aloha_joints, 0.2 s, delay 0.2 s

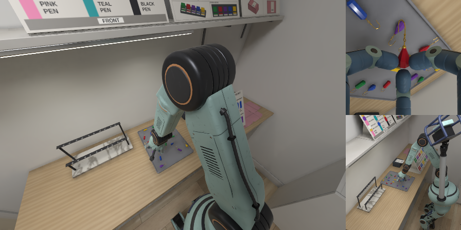R joints -7 22 133 5 -5 -13, 427 60 92, 38 6 -92, 89 26 38, 13, tips 0 -15 132, 13 8 132, -11 6 131. Torso joints 284. Base. Camera 41 167 739, 61 -38 -70, -53 -85 0
[-0.129, 0.377, 2.325, 0.080, -0.085, -0.231, 0.09, 0.000, -0.015, 0.132, 0.013, 0.008, 0.132, -0.011, 0.006, 0.131, 0.284, 0.000, 0.000, 0.000]

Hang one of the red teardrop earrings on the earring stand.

[-0.347, 0.387, 2.359, 0.271, -0.475, 0.063, 0.07, 0.000, -0.014, 0.132, 0.011, 0.006, 0.131, -0.012, 0.007, 0.131, 0.284, 0.000, 0.000, 0.000]
